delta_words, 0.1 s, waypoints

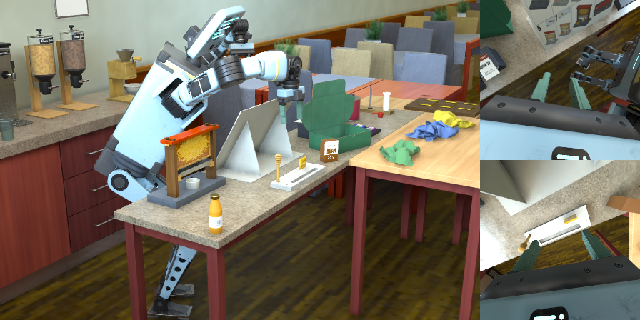R 194 567 2287, 4 100 -3, 71 -1 70, 82. L 10 452 2754, 9 91 -41, -97 -1 -23, 38. Base. Camera 791, 0 31 95, 100 1 0

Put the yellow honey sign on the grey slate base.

R left 1 tipaway 1 L near 1 tipaway 0 B498503525
